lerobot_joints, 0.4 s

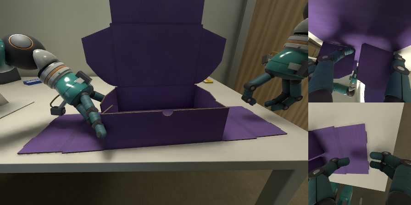R joints 72 78 -53 100 -89 74 -54, 517 -295 38, 8 21 -97, 3 -98 -21, 43, tips 0 -30 129, 12 29 130, -12 29 130. L joints 58 59 -41 101 -77 59 44, 483 98 22, 0 -73 -68, 99 10 -11, 126, tips 0 88 139, 12 -22 145, -12 -108 124. Torso joints 412. Base. Head 0 24. Camera 191 -1 196, 91 0 -41, 0 -100 0
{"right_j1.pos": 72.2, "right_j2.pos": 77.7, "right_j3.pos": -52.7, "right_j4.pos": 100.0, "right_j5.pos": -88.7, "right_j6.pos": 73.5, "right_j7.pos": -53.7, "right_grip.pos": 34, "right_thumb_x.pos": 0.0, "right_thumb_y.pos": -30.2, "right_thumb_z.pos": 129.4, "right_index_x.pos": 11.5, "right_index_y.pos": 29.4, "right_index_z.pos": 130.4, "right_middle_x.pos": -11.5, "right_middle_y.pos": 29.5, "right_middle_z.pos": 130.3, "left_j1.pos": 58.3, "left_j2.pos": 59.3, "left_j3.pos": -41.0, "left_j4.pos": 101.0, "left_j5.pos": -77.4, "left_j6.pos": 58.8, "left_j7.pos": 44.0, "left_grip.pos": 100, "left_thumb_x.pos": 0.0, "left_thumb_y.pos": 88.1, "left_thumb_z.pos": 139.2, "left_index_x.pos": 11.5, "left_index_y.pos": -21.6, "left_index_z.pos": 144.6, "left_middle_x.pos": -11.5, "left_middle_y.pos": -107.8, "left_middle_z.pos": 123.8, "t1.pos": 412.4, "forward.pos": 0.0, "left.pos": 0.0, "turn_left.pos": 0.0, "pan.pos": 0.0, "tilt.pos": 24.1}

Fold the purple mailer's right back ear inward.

{"right_j1.pos": 77.4, "right_j2.pos": 73.6, "right_j3.pos": -53.4, "right_j4.pos": 99.6, "right_j5.pos": -85.6, "right_j6.pos": 80.0, "right_j7.pos": -22.1, "right_grip.pos": 34, "right_thumb_x.pos": 0.0, "right_thumb_y.pos": -30.9, "right_thumb_z.pos": 129.4, "right_index_x.pos": 11.5, "right_index_y.pos": 30.0, "right_index_z.pos": 131.1, "right_middle_x.pos": -11.5, "right_middle_y.pos": 29.3, "right_middle_z.pos": 130.1, "left_j1.pos": 58.2, "left_j2.pos": 58.9, "left_j3.pos": -42.1, "left_j4.pos": 100.5, "left_j5.pos": -78.5, "left_j6.pos": 59.3, "left_j7.pos": 43.9, "left_grip.pos": 96, "left_thumb_x.pos": 0.0, "left_thumb_y.pos": 83.5, "left_thumb_z.pos": 142.0, "left_index_x.pos": 11.5, "left_index_y.pos": -23.7, "left_index_z.pos": 145.6, "left_middle_x.pos": -11.5, "left_middle_y.pos": -106.6, "left_middle_z.pos": 124.3, "t1.pos": 412.2, "forward.pos": 0.0, "left.pos": -0.1, "turn_left.pos": 0.0, "pan.pos": 0.0, "tilt.pos": 24.1}
